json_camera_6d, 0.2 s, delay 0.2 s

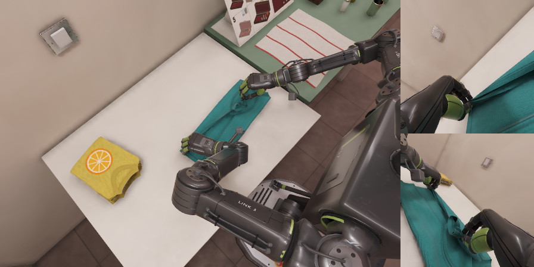R 187 -148 1033, -37 44 81, -93 -24 -29, 0, tips 16 44 122, 21 57 125, 4 55 124, -13 52 122, -28 54 109. L -42 52 981, -49 31 81, 76 61 23, 0, tips 15 -43 122, 21 -57 125, 4 -56 125, -12 -52 122, -28 -53 109. Base. Camera 942, -4 -42 -91
{"right": {"position": [0.187, -0.148, 1.033], "rotation": [-0.069, 0.862, -0.501, -0.926, -0.243, -0.290], "gripper": 0.000, "thumb": [0.016, 0.044, 0.122], "index": [0.021, 0.057, 0.125], "middle": [0.004, 0.055, 0.124], "ring": [-0.013, 0.052, 0.122], "little": [-0.028, 0.054, 0.109]}, "left": {"position": [-0.042, 0.052, 0.981], "rotation": [0.422, -0.731, 0.537, 0.760, 0.607, 0.230], "gripper": 0.000, "thumb": [0.015, -0.043, 0.122], "index": [0.021, -0.057, 0.125], "middle": [0.004, -0.056, 0.125], "ring": [-0.012, -0.052, 0.122], "little": [-0.028, -0.053, 0.109]}, "base": [0.000, 0.000, 0.000]}

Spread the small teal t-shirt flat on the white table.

{"right": {"position": [0.194, -0.139, 1.046], "rotation": [0.030, 0.893, -0.449, -0.912, -0.160, -0.379], "gripper": 0.000, "thumb": [0.017, 0.053, 0.118], "index": [0.021, 0.050, 0.123], "middle": [0.004, 0.052, 0.123], "ring": [-0.013, 0.053, 0.122], "little": [-0.028, 0.054, 0.109]}, "left": {"position": [-0.043, 0.054, 0.986], "rotation": [0.397, -0.734, 0.550, 0.747, 0.607, 0.271], "gripper": 0.000, "thumb": [0.017, -0.055, 0.118], "index": [0.021, -0.048, 0.122], "middle": [0.005, -0.052, 0.123], "ring": [-0.012, -0.053, 0.122], "little": [-0.028, -0.053, 0.109]}, "base": [0.000, 0.000, 0.000]}
